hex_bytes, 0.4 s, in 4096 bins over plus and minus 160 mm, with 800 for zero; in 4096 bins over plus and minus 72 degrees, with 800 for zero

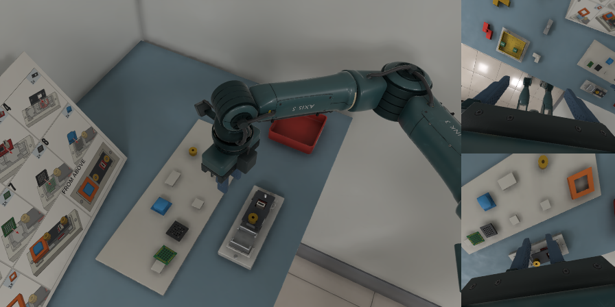R 22 661 430, 0 100 0, 62 0 78, 31. L -118 411 -1, 0 100 0, 22 0 98, 110. Base. Camera 739, 3 80 60, 100 -4 0

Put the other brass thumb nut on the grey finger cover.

B0592887D80380437EB86800800800800800800000800800800
